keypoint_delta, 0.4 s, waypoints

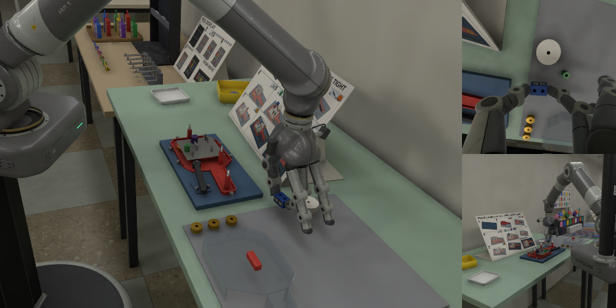R 166 533 741, 0 100 0, 53 0 -85, 29, tips 0 -28 175, 30 114 166, 0 24 178, -30 114 166. Base. Camera 1450, 5 51 86, 100 -9 0

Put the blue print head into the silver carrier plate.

R484445522507500489493501513t500510497i500490506m500487495r500490507
